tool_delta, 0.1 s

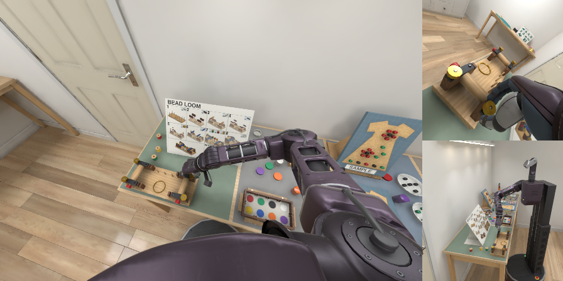R -88 610 232, 1 100 0, -99 1 16, 30, tips 13 18 105, 20 60 106, 5 60 105, -8 34 47, -18 35 43. Base. Head -8 55. Camera 697, 0 82 57, 100 0 0

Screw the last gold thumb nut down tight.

R499500500500500457501t500500500i500501500m500501500r499499504l500499504 B500500500 E499499
